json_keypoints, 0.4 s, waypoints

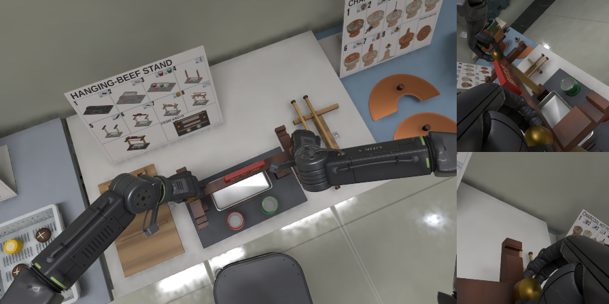R 515 -137 263, 0 0 -100, 92 -39 0, 20, tips 12 22 104, 20 54 105, 4 56 105, -9 36 47, -18 35 43. L 464 158 263, 0 0 -100, -9 100 0, 20, tips 16 -23 104, 19 -56 105, 3 -55 105, -8 -36 47, -18 -35 43. Base. Camera 329 95 1047, 27 -7 -96, -25 -97 0
{"right": {"points": [515.1, -137.2, 383.4, 496.3, -129.1, 263.4, 533.5, -144.8, 263.3], "thumb": [12.0, 22.0, 104.3], "index": [19.8, 54.2, 105.0], "middle": [4.2, 55.8, 105.3], "ring": [-8.6, 36.0, 46.7], "little": [-18.1, 34.7, 42.8]}, "left": {"points": [464.6, 158.4, 382.8, 462.8, 178.2, 262.8, 466.2, 138.7, 262.7], "thumb": [16.0, -23.1, 104.0], "index": [19.1, -55.7, 104.9], "middle": [3.4, -55.0, 105.4], "ring": [-8.2, -36.4, 47.1], "little": [-18.4, -35.1, 42.6]}, "base": [0.0, 0.0, 0.000]}

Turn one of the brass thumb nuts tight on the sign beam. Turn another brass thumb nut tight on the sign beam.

{"right": {"points": [514.9, -137.4, 384.4, 503.0, -132.3, 264.4, 526.6, -142.4, 264.3], "thumb": [18.5, 54.1, 90.3], "index": [17.6, 39.6, 99.5], "middle": [4.2, 39.1, 97.9], "ring": [-8.7, 36.3, 46.3], "little": [-17.6, 33.9, 43.5]}, "left": {"points": [464.4, 158.2, 383.0, 463.2, 170.7, 263.1, 464.9, 146.1, 263.0], "thumb": [7.1, -52.1, 91.0], "index": [17.6, -40.5, 99.7], "middle": [4.4, -39.3, 97.9], "ring": [-8.4, -35.7, 46.7], "little": [-17.9, -34.4, 43.4]}, "base": [-0.1, 0.0, 0.000]}
